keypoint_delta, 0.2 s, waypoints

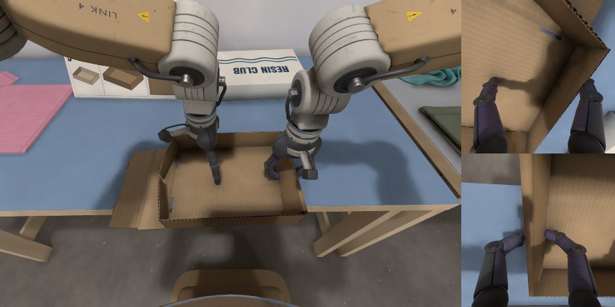R 130 415 257, 0 100 0, -100 0 -2, 20, tips 0 -20 145, 0 16 145. L -66 410 313, -6 99 11, -45 -12 88, 126, tips 0 74 146, 0 -76 146. Base. Head 0 52. Camera 1235, 0 79 62, 100 0 0

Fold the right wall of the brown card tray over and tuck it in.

R500503499486501500516501500t500511497i500492499 L501508498497492502491505518t500498501i500532507 B500500500
